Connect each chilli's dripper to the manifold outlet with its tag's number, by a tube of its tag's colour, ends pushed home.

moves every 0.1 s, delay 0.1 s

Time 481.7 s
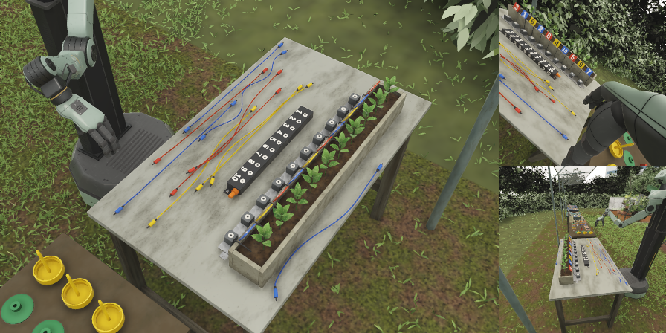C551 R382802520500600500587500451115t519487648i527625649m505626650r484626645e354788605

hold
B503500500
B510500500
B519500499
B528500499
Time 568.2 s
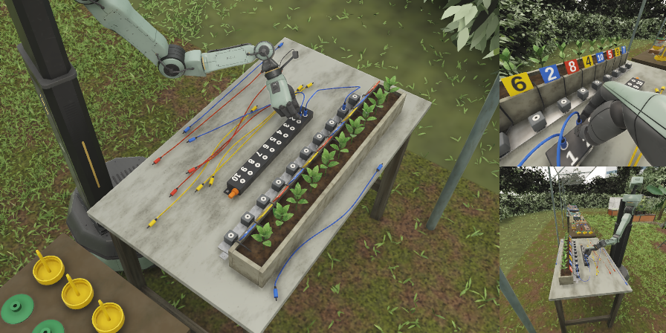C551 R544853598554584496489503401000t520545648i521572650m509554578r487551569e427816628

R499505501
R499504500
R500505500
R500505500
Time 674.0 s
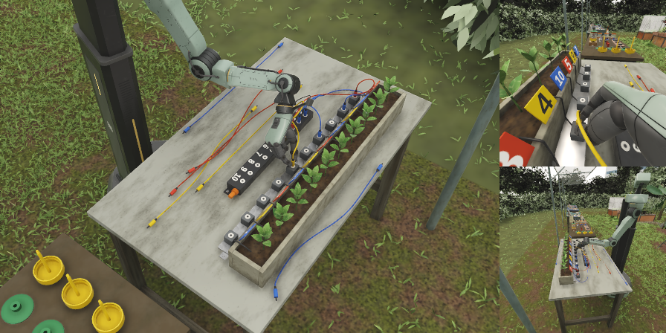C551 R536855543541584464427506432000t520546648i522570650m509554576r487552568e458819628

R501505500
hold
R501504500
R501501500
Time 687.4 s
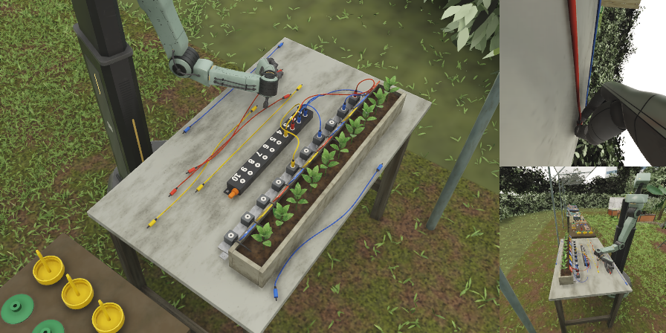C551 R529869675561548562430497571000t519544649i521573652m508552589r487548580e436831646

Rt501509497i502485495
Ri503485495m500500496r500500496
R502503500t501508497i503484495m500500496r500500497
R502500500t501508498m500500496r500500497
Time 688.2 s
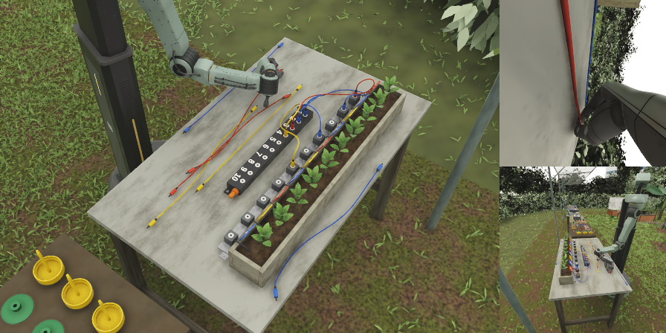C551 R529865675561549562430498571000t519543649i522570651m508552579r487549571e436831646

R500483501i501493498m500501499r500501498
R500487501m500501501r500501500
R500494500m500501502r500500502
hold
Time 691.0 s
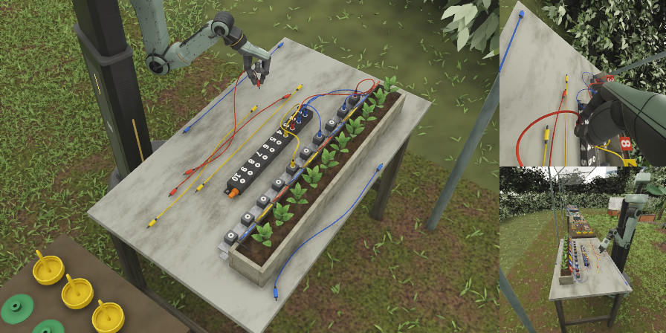C551 R506836623501594466599505515000t520544648i521570651m508554576r487552567e415835653

R494497472510530501500
R494497472510530499500
R493497472510530498500
R493497472510530497500
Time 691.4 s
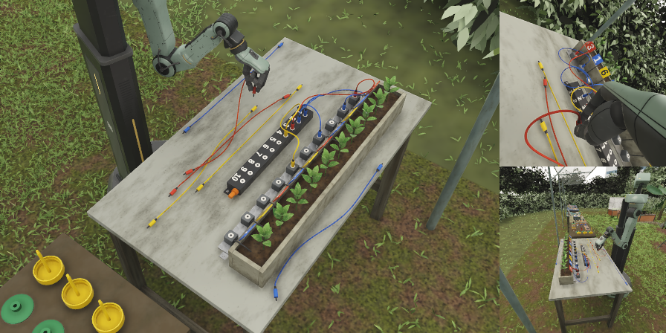C551 R502834610489599487593506464000t520544648i521570651m508554576r487552567e422834650

R495498471509530496500
R498500471508530495500
R501500472507529494500
R503502473507529493500
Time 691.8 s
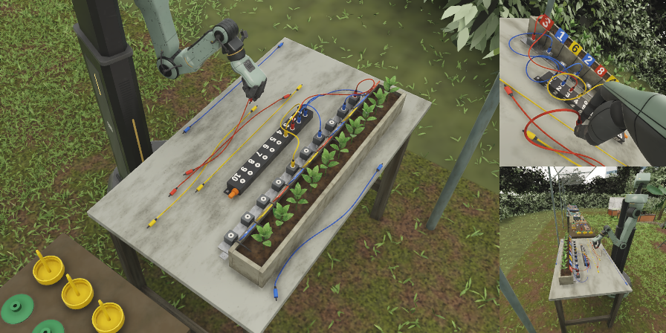C551 R501834599494600503572506431000t520544648i521570651m508554576r487552567e426833646

R506504474506530492500
R509505476505530491500
R512506478504530491500
R514507481502529490500
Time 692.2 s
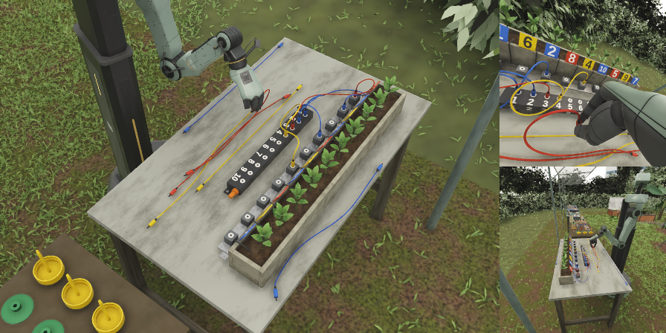C551 R505836588511599512534508406000t520544648i521570651m508554576r487552567e429832643

R516508484501529489500
R517508486500530489500
R518509486500530489500
R518510487498530489500
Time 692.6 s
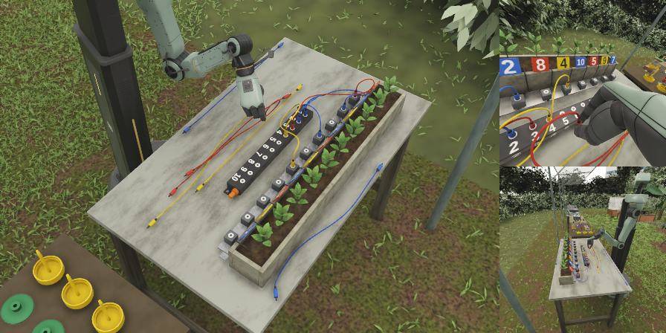C551 R513839580531595505490508401000t520544648i521570651m508554576r487552567e432832643

R518511488496530490500
R518514489496528491500
R518517489496526491500
R513520491497518494500
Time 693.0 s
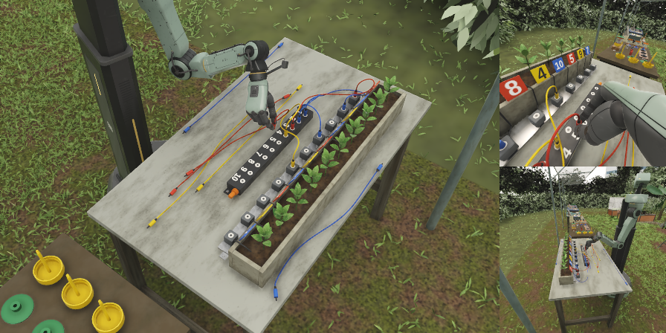C551 R521845574542589484450508414000t520544648i521570651m508554576r487552567e439830642

R507522495499508497500
R502517498t501512496i502488496
R500507499t501513496i502486496
Rt501512496i502488496
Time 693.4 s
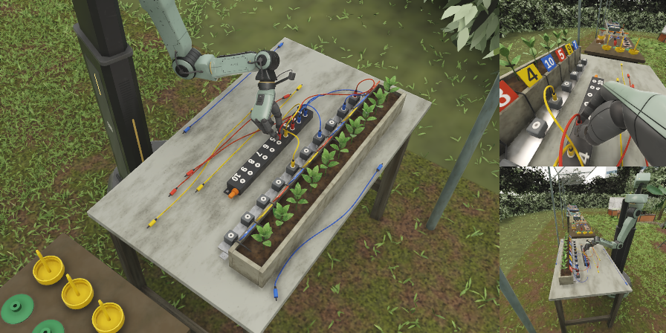C551 R524852571544587477440509420000t520544648i521570651m508554576r487552567e440830643

Rt500508498i501491498
Rt500507498i501493498m500500501r500499501
Rm500499502r500499502
Rt501507498
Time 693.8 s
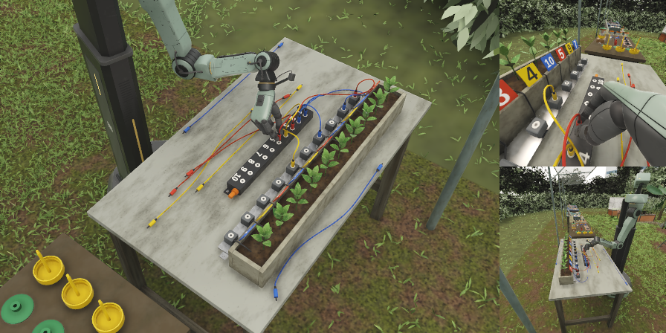C551 R524852571544587477440509420000t519544649i521570651m508554577r487551568e440830643

hold
hold
hold
hold
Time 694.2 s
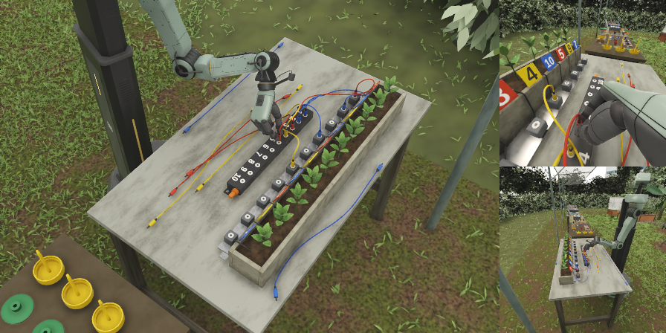C551 R524852571544587477440509420000t519544649i521571651m508553578r487551569e439830643

hold
hold
hold
hold
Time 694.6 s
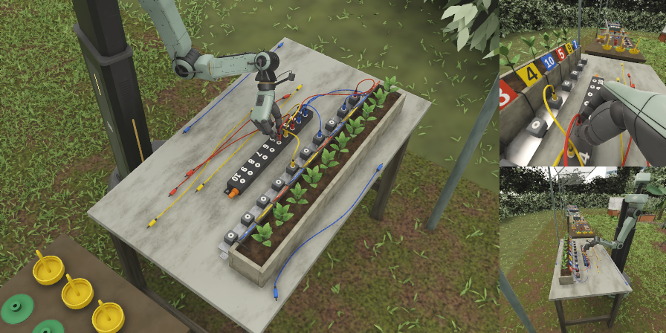C551 R524852571544587477440509420000t519544649i521571651m508553578r487551569e439830643

hold
hold
hold
hold
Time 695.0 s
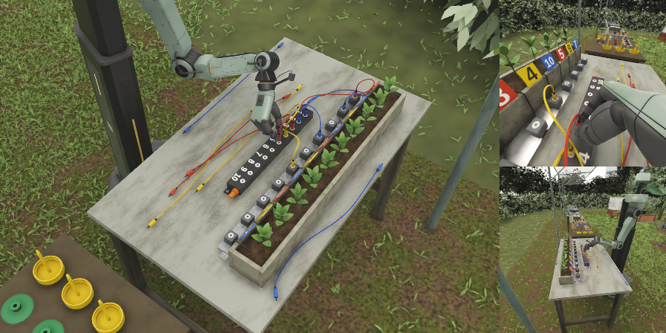C551 R524852571544587477440509420000t519544649i521571651m508553578r487551569e439830643

hold
hold
hold
hold
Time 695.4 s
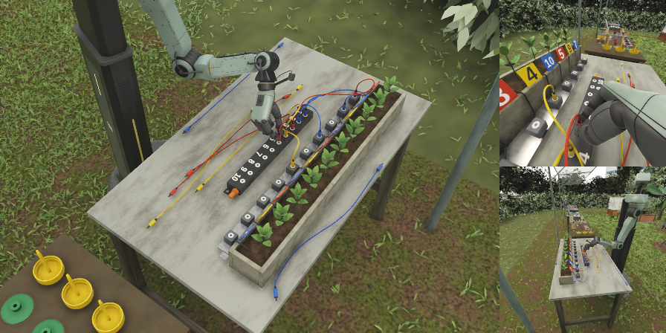C551 R524852571544587477440509420000t519544649i521571651m508553578r487551569e439830643

R500502501501500500500
R501504501t502508498i501492498m500500501
R501504500501500500500
R500504500
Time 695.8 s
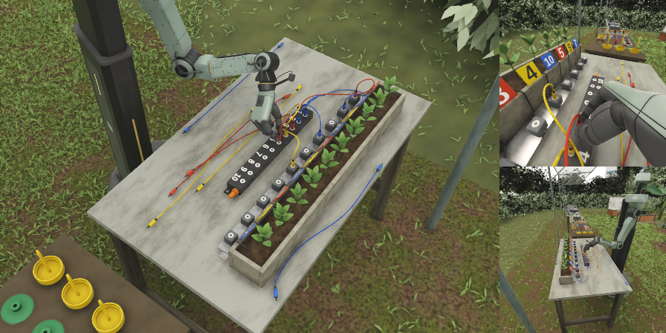C551 R525854572544587478440510420000t519544649i521571651m508553578r487551569e440830642

R500505500
R500505500
Rt501509497i502490497m500500499
Rt500510497i502488496m500501498r500500499
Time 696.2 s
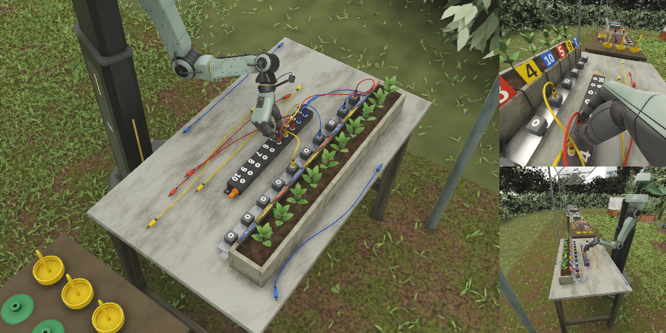C551 R525854571544587478441510420000t520545648i521571652m508553579r487551569e439830642

Rt500511496i502487495
Rt500513496i502486495
Rt501514495i503485495m500500499r499501499
Rt501515495i503484495
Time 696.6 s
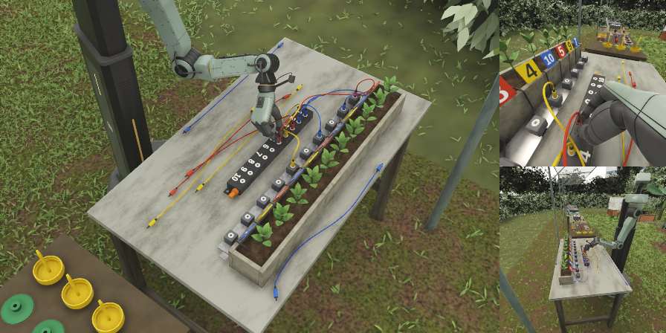C551 R525855571544587478441510420000t520545648i521570651m508554577r487551568e439830643

R500503501t500513496i502485496
R500500501t500510497i501487496
R500496500t500509497i501488496
R500494500t501508498i502490497
